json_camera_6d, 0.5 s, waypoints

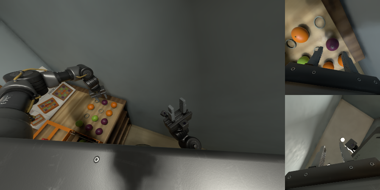R 122 36 338, -29 -68 -67, -84 51 -16, 40. L -340 29 800, 0 56 83, 89 -37 25, 55. Base. Camera 782, 0 -56 -83
{"right": {"position": [0.122, 0.036, 0.338], "rotation": [-0.453, -0.521, 0.723, -0.845, 0.511, -0.161], "gripper": 0.040}, "left": {"position": [-0.340, 0.029, 0.800], "rotation": [-0.447, -0.740, 0.503, 0.895, -0.368, 0.254], "gripper": 0.055}, "base": [0.000, 0.000, 0.000]}

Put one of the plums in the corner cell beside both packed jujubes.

{"right": {"position": [0.122, 0.036, 0.338], "rotation": [-0.453, -0.521, 0.723, -0.845, 0.511, -0.161], "gripper": 0.040}, "left": {"position": [-0.343, 0.060, 0.846], "rotation": [-0.447, -0.743, 0.499, 0.894, -0.370, 0.251], "gripper": 0.064}, "base": [0.000, 0.000, 0.000]}
